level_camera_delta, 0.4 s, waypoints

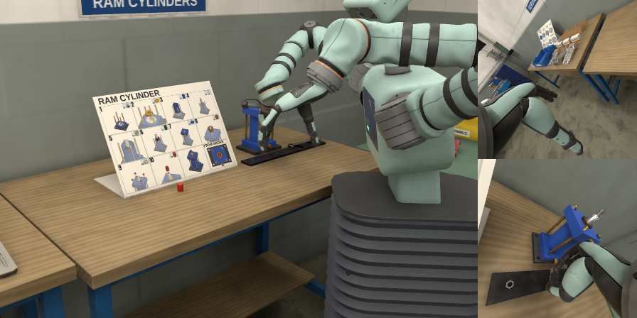R 88 484 1643, 0 100 0, 4 0 100, 3, tips 15 28 90, 15 49 91, 5 37 53. L 93 267 854, 0 100 0, 96 0 26, 81, tips 13 10 103, 18 -89 104, 3 -90 105. Base. Camera 576, 0 33 94, 100 -1 0

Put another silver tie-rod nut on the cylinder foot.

R500395516501522499497t501507497i501493496m500500500 L500500500500501500500
